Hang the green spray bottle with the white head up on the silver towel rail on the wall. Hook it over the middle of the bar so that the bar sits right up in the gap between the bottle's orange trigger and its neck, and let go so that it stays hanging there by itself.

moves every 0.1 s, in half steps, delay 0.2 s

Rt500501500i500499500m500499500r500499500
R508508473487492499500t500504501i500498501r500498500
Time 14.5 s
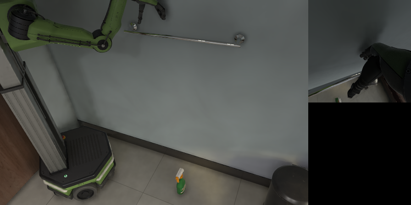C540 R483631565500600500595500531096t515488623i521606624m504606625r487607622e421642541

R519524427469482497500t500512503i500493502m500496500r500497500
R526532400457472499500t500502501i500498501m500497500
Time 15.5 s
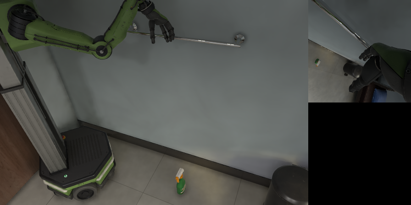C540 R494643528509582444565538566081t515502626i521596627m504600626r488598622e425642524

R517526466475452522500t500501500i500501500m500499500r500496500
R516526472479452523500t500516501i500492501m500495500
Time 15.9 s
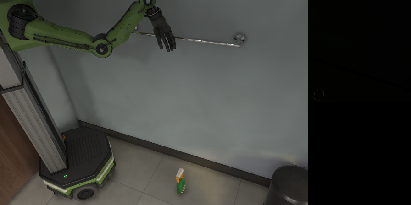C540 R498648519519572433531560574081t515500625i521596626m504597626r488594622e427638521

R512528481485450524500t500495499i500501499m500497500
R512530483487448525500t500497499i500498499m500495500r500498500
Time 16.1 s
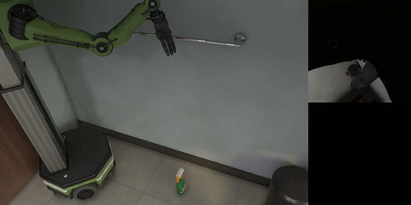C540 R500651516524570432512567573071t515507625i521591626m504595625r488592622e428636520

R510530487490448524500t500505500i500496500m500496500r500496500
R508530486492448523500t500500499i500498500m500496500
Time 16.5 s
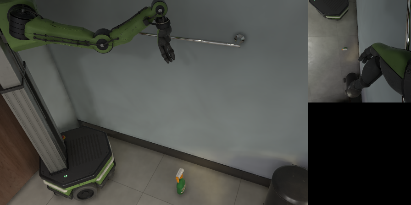C540 R503658513537570439471572564065t515509625i521588626m504590625r488589622e429632520

R503534479497446523500t500505500i500498500m500498500r500496500
R502534475499446522500t501510499i500493500m500493500
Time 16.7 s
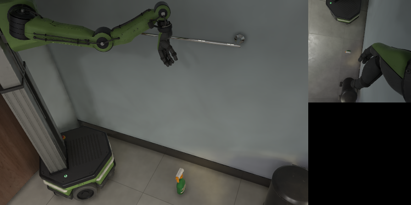C540 R504662511542572445453569555060t515512625i521585626m504588625r488587622e430630520

R500536470499446522500t499492501i500501500r500495500
R497536462502446520500t500492500i500501500m500497500r500498500
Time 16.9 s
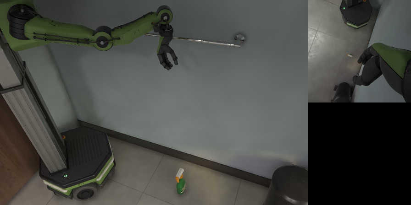C540 R504665509546575453437565543047t515520624i521580626m504585625r488585622e431628519

R495536456503446519500i500503500
R496526463503460514500
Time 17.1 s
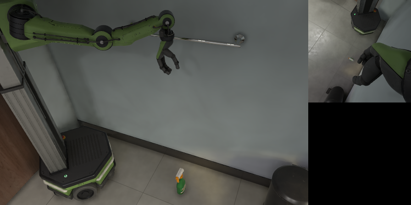C540 R504670506549579463425559529046t515519624i521579625m504581625r488582622e431627517

R496512483t500499500
hold
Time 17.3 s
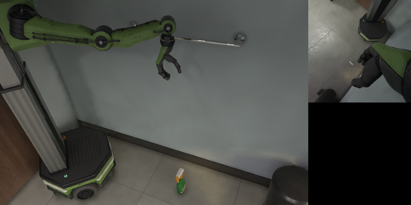C540 R504674501549583473417554514053t515513624i521581626m504581625r488582622e431626515

hold
R499500502500500500500
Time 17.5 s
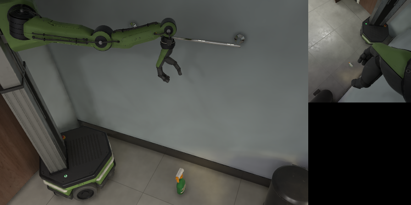C540 R503674500549584476416552511054t515512624i521581626m504581625r488582622e431625513

R500502500
R500506500e500510500
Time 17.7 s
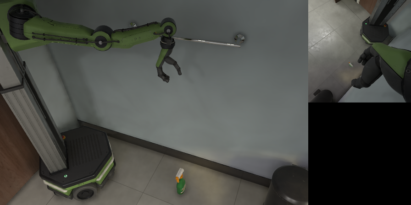C540 R503674500549584476416553511054t515512624i521581626m504581625r488582622e431625513

R500512500e498516499
R500520500e498522499
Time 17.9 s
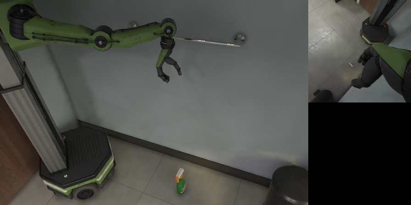C540 R503675500549584476416552511054t515512624i521581626m504581625r488582622e431625513

R500526500e498528499
R500532500e500534500
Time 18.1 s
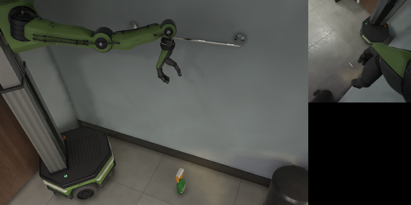C540 R503676500549584476416552511054t515512624i521581626m504581625r488582622e431627513

R500538500e500540500
R500542500e498544499
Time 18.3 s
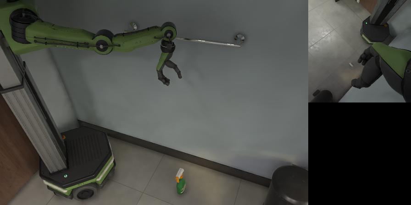C540 R503680500549584476416552511054t515512624i521581626m504581625r488582622e431630513

R500548500e498548499
R500554500e497548501
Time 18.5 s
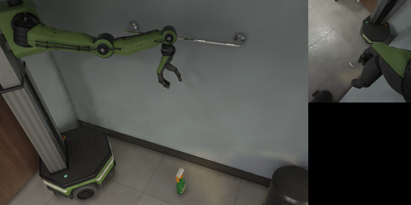C540 R503684500549584476416552511054t515512624i521581626m504581625r488582622e431634513

R499556502e499548502
R499552502e499548502
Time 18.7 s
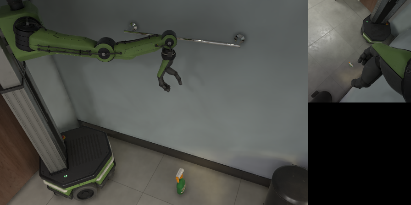C540 R503690500549584476416553511054t515512624i521581626m504581625r488582622e431639513

R500546500e500546500
R500546500e500546500
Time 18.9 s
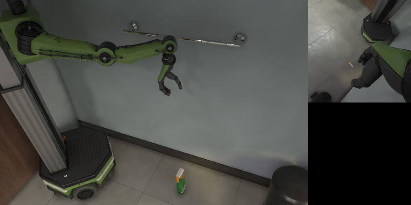C540 R503696500549584476416552511054t515512624i521581626m504581625r488582622e431645514

R500544500e500546500
R500544500e500546500
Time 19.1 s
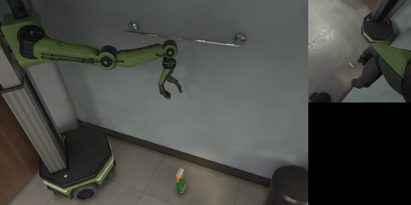C540 R503701500549584476416552511054t515512624i521581626m504581625r488582622e431650514

R500544500e500546500
R500544500e500546500
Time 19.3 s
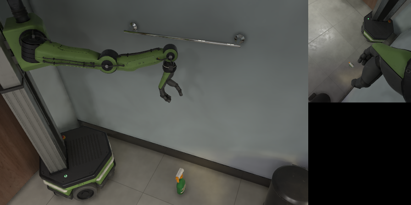C540 R503706500549584476416552511054t515512624i521581626m504581625r488582622e431655514

R500544500e500546500
R500544500e500546500
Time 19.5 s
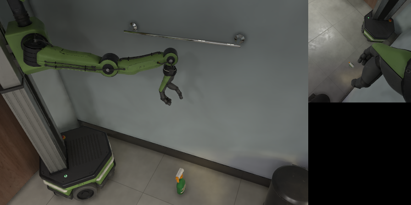C540 R503711500549584476416552511054t515512624i521581626m504581625r488582622e431660514

R500546500e500546500
R500544500e500546500
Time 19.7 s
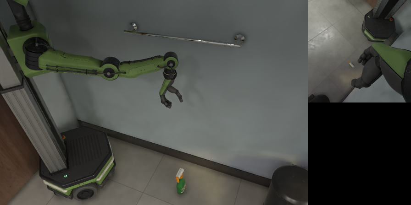C540 R503716500549584476416552511054t515512624i521581626m504581625r488582622e431665514

R500544500e500546500
R500544500e500546500
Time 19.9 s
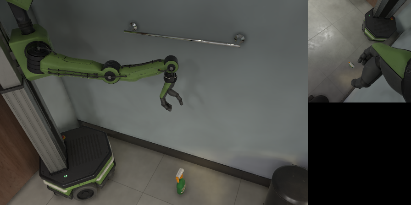C540 R503721500549584476416552511054t515512624i521581626m504581625r488582622e431670514

R500546500e500546500
R499546502e500548500
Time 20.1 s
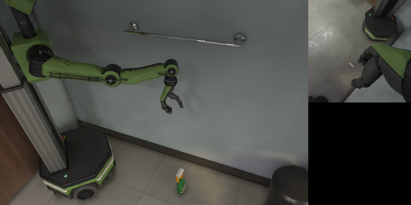C540 R503726500549584476416552511054t515512624i521581626m504581625r488582622e431675514

R499546502e500546500
R500542500e500546500
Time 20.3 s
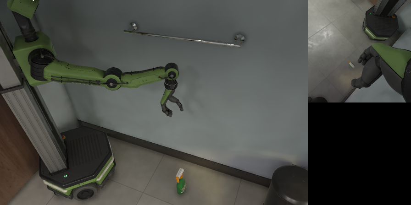C540 R503731500549584476416552511054t515512624i521581626m504581625r488582622e431680514

R500544500e500546500
R500546500e500546500
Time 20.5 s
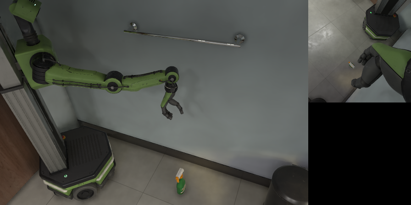C540 R503736500549584476416552511054t515512624i521581626m504581625r488582622e431685514

R500546500e500546500
R500542500e500546500
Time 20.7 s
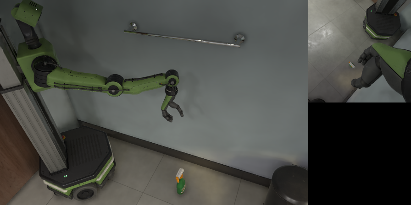C540 R503741500549584476416552511054t515512624i521581626m504581625r488582622e431690514

R500542500e500546500
R500546500e500546500
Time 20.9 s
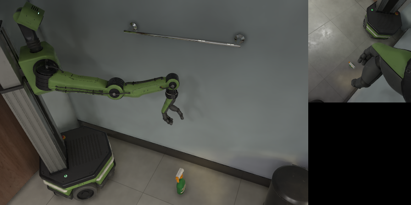C540 R503746500549584476416552511054t515512624i521581626m504581625r488582622e431695514

R500546500e500546500
R500546500e500546500
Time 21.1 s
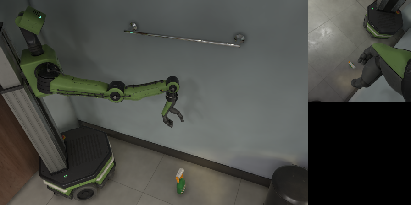C540 R503751500549584476416553511054t515512624i521581626m504581625r488582622e431700514

R500546500e500546500
R500544500e500546500
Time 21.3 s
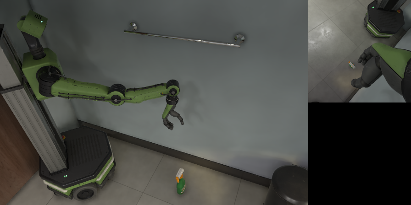C540 R503756500549584476416552511054t515512624i521581626m504581625r488582622e431705514

R500544500e500546500
R500542500e500546500
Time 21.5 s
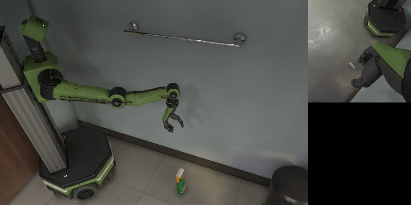C540 R503761500549584476416552511054t515512624i521581626m504581625r488582622e431710514

R500540500e500546500
R500534500e500546500
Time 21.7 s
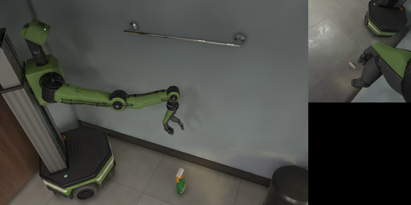C540 R503766500549584476416552511054t515512624i521581626m504581625r488582622e431715514

R500526500e500536500
R500520500e498522499
